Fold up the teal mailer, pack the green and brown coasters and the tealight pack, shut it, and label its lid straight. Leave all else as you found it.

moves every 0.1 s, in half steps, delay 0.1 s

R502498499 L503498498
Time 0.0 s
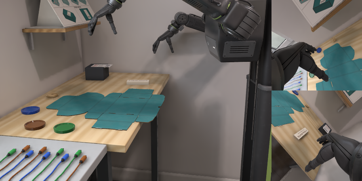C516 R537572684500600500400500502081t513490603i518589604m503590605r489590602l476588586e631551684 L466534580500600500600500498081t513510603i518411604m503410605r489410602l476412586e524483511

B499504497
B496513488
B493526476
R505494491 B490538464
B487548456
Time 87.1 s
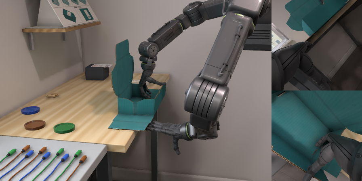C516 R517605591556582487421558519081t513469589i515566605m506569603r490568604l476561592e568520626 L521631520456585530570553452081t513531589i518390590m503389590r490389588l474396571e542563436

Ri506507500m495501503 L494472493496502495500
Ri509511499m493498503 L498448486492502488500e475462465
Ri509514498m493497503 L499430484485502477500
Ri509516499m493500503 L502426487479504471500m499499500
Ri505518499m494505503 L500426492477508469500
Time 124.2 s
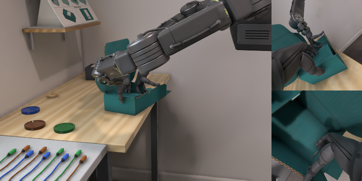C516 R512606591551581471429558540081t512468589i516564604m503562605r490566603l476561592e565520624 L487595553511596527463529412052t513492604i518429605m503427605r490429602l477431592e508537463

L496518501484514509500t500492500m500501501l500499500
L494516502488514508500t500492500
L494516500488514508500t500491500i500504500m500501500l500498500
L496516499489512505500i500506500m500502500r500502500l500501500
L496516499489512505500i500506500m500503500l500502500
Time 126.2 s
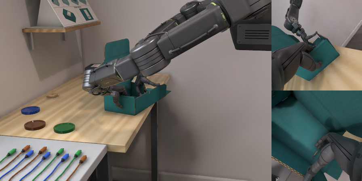C516 R512606591551581471429558540081t512468589i516564604m503562605r490566603l476561592e565519624 L483603550519593533448538423016t513472603i517445605m504443604r490439602l477444592e510542474

L501498502t501485494i500509497m500503499r500502500l500502500
Lt501484494m500503500r500503499
Lt501483493i500508497m500503499l501502500
Lt502481493r500502500
Lt502480492i500508498m500502500
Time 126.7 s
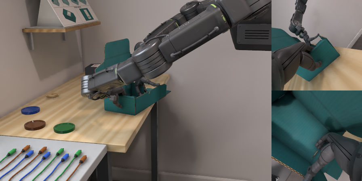C516 R512606591551581471429558540081t512468589i516564604m503562605r490566603l476561592e566519624 L483603549523589539450545426010t513470603i517449604m504447604r490443602l476445592e511544475

Lt502479491i500508498m500502500r500502500l500502499
Lt502478490i500509498r500502500
L503496503503500497500t502476489i499509497m500502499r500503499
L500496500512500492500l500501500
L499498498521500486500t503474487i499510496m500502499r500502500
L501498498529500483500t503473486e507502552
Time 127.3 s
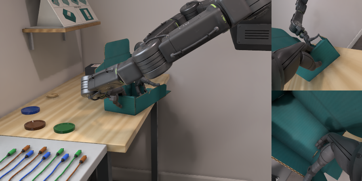C516 R511606591551581471429558540081t512468589i516564604m503562605r490566603l476561592e565519624 L483603549524588540450547427008t513470603i517450604m504450603r490447601l477446591e511544476

L501496498525500486500t503472486i500512496r500501500e499490548
L499494496518498491500t504470485r500502500
L499494498511498495500
Lt503467483i499515494m500504498r500503499l500503500
hold
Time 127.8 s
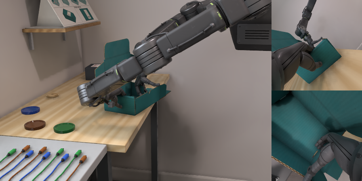C516 R512606591551581471429558540081t512468589i516564604m503562605r490566603l476561592e565519624 L483602549530581550454558433012t514472604i518447605m503448604r490448602l476443592e511543483

Lt504466481i500516494m500505497r500503499
hold
Lt504464480i500516495l501505499
L503496497508498498500
L505500496503496510500t504463478i498517494m501505498r500503499
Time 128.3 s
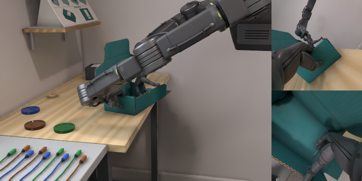C516 R511606591551581471429558540081t512468589i516564604m503562605r490566603l476561592e565519624 L483602549529581550454558433011t514472603i518448604m503449603r490449601l477442592e511543483

L508502498500492523500t504462477i499518493l500504500
L510504499497490532500t504462476
L511508501496490537500e498496420
L513512502495492539500t503463476m500505498r500504499l501504499e505502432
L514514504496492543500e508506441
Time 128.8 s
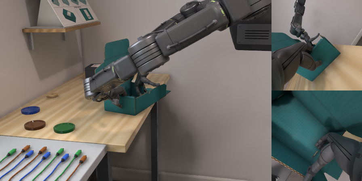C516 R511606591551581471429558540081t512468589i516564604m503562605r490566603l476561592e565519624 L483603549512588546448545427006t515469603i519451603m504450603r490450601l476445592e508539468

L514516506494492543500e505498453
L513518509493492541500i497516493m500506497r501505498l502502500
L513520509493494535500
L511522509495496526500t505466477i496519491l501501500
L509526510498498515500
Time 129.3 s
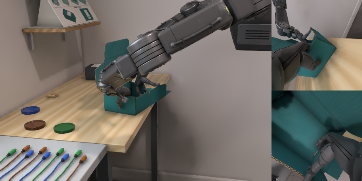C516 R511606591551581471429558540081t512468589i515564604m503562605r490566603l476561592e565520624 L483604549481590540443523421003t513466601i521451604m504450603r489450601l477447591e508536458

L509528508
L507528509
hold
hold
hold
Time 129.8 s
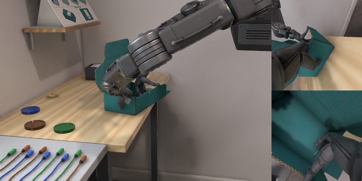C516 R512606591551581471429558540081t512468589i515564604m503563605r490566603l476561592e565520624 L483605549474588539442519420003t511466601i518450604m504450603r490450601l477447591e508536457

R499514504 Lt504482491i499510496m500503499r500502499
R495514505 Lt501500500i500501500m500501500r500501500
Lt500501500i500499500m500499500r500499500l500499500
Lt501500500i500498500m500498500r500498500l500498500
L502516508t501499499i500497500m500497500r500496500l500496500
L500520506t502499499i500497500m500497500r500496500l500496500
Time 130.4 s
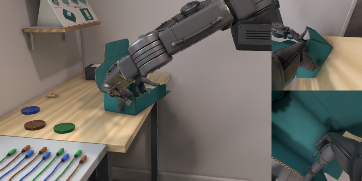C516 R511606591551581471429558540081t512468589i516564604m503562605r490566603l476561592e565520624 L484607549475589539442519421009t510471602i518449604m504449603r490449601l477446591e509537457

L500526506t502499499i500497500m500497500
L499528504r500498500l500498500
L499528504
L499528504t502497499i501500500
Li501501500
